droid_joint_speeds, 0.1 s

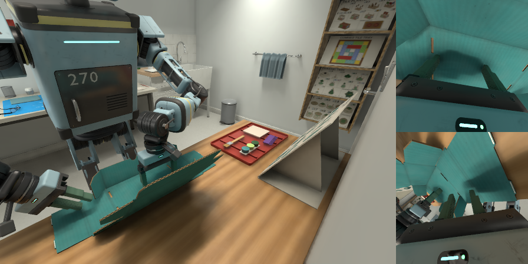R joints 57 66 -73 114 93 -39 60, 376 -203 42, 12 67 -74, -46 -62 -63, 35. L joints 68 13 -76 90 53 -93 65, 425 18 15, 1 0 -100, -9 -100 0, 99. Torso joints 479. Base. Camera 854 -231 442, -63 63 -45, 71 71 1

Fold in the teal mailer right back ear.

[0.14, -0.14, 0.05, -0.37, 0.23, -0.29, 1.12, 0.54, 0.00, 0.00, 0.00, 0.00, 0.00, 0.00, 0.00, 0.09, 0.000, 0.000, 0.000, 0.00]
